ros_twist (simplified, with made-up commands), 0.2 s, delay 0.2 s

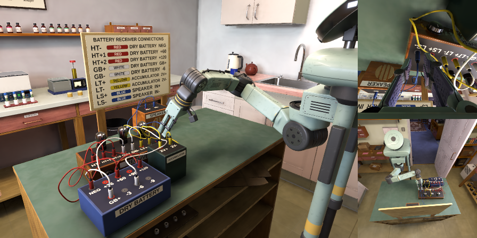R 641 301 117, 50 10 -86, -21 98 0, 27. Base. Camera -23 864 482, 68 -65 -35, -69 -73 1

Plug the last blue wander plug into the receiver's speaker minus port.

twist: {linear: {x: -0.118, y: -0.028, z: 0.161}, angular: {x: 0.04, y: -0.10, z: 0.00}}
gripper: {position: 0.040}
cmd_vel: {linear: {x: 0.000, y: 0.000}, angular: {z: 0.00}}
